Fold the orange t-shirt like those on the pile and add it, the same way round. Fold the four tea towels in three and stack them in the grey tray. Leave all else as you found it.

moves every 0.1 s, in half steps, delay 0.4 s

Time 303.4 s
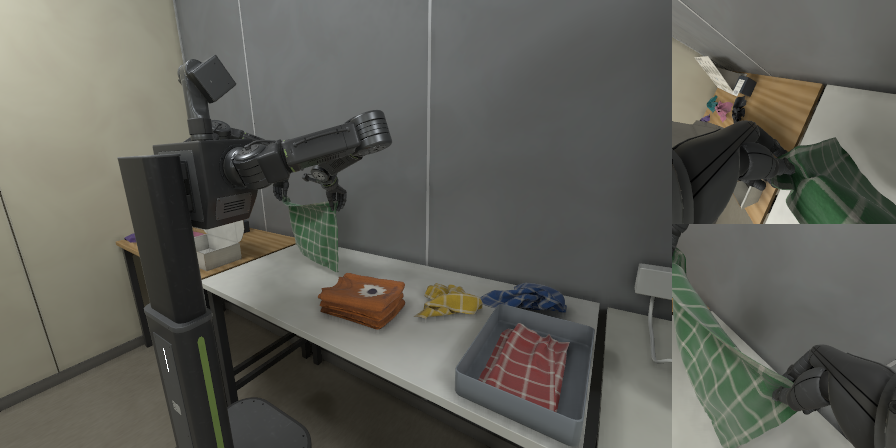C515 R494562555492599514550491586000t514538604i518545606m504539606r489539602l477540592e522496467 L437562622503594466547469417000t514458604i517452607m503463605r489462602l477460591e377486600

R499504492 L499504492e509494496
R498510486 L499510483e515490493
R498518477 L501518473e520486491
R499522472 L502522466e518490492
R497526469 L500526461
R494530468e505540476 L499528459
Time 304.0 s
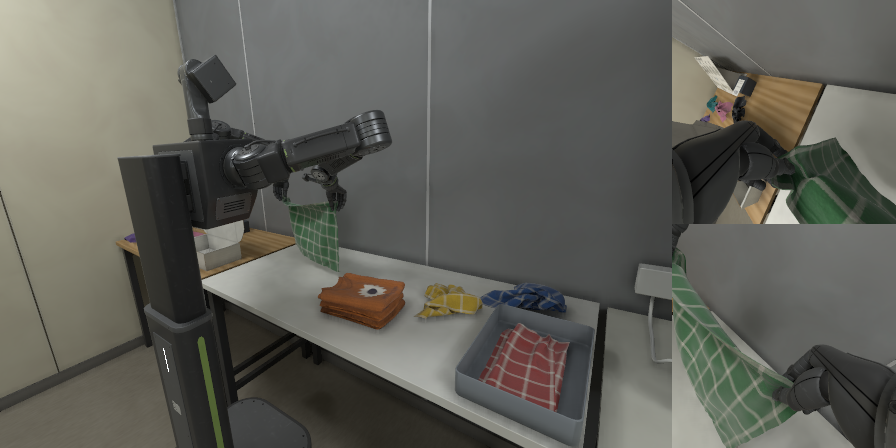C515 R494563555492599514550491586000t514538604i518545606m504539606r489539602l477540592e522496466 L437562622503594466547469417000t514458604i517452607m503463605r489462602l477460591e377486600

R491532469 L497532458
R487534471 L495534459
R484536474 L491536460
R482538475 L487538460500502500500
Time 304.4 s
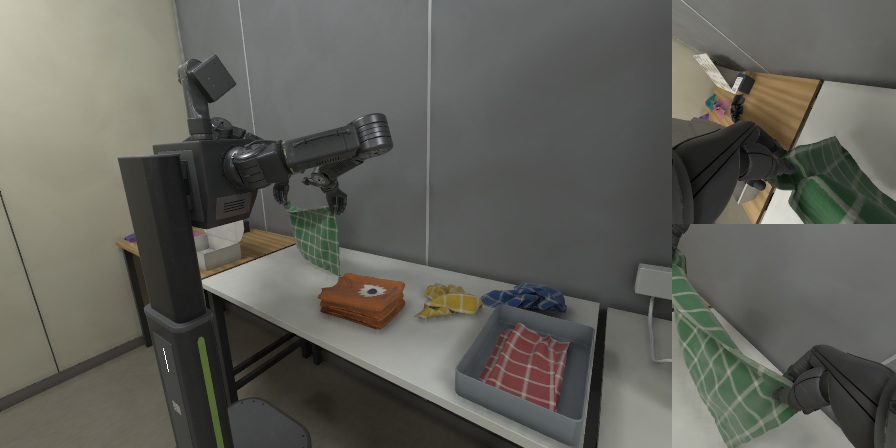C515 R494567551492599515550491586000t514538604i518545606m504539606r489539602l477540592e523500462 L437566617503594466547469417000t514458604i517452607m503463605r489462602l477460591e380484599

R480542476 L482540460500504500500
R479544477 L480544461e500524509
R476546476 L479548459500504500500
R476548476e501546497 L477550458500504500500e503522507
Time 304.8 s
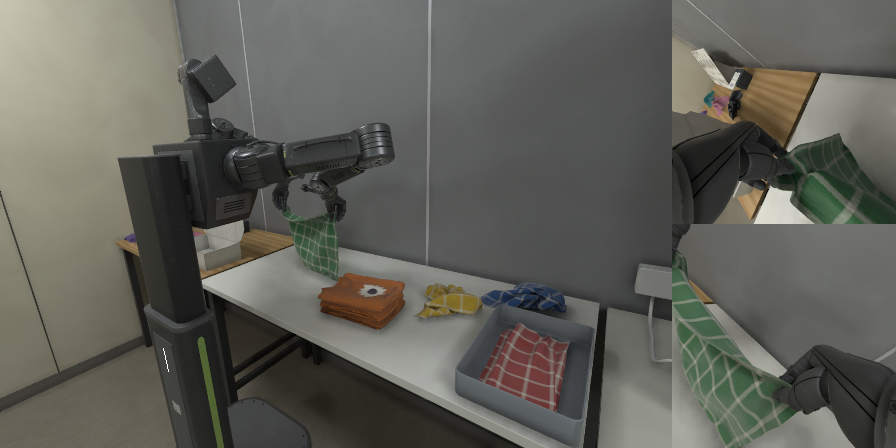C515 R492572546492599515550491586000t514538604i518545606m504539606r489539602l477540592e524506460 L437572610503594466547469417000t514458604i517452607m503463605r489462602l477460591e381485599

R476550476 L475550459500506500500e505522506
R478548475 L474548457e507520506
R477546473 L473544459498506501500e502518505
R477544473 L471542460
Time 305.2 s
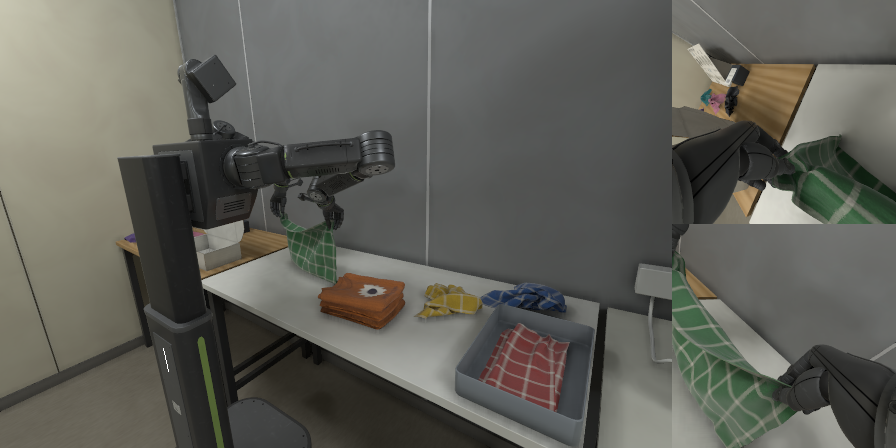C515 R489580542492599514550491586000t514538604i518545606m504539606r489539602l477540592e524511460 L434579604502594467545469416000t514458604i517452607m503463605r489462602l477460591e381488600

R476542476500498500500 L470540463500506500500e497526508
R474540476498496501500 L468538462500508500500
R471538478496496502500 L465536461502510499500
R466538478496496502500e496538502 L465536461502510499500e493530510
